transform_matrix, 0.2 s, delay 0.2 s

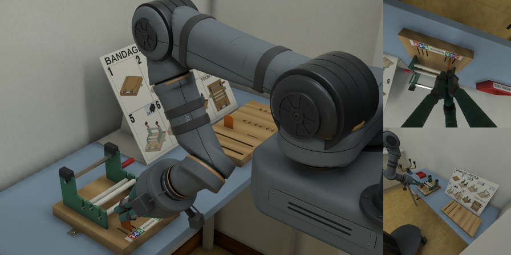R 468 133 73, 73 -1 -69, -59 50 -63, 6. Base. Camera -183 723 766, 54 -68 -49, -78 -62 0
matrix: -0.347 -0.594 0.726 0.468 -0.867 0.499 -0.006 0.133 -0.359 -0.631 -0.688 0.073; gripper: 0.006
base: 0.000 0.000 0.000

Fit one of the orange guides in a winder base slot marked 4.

matrix: -0.342 -0.595 0.727 0.469 -0.866 0.500 0.003 0.132 -0.365 -0.629 -0.686 0.067; gripper: 0.000
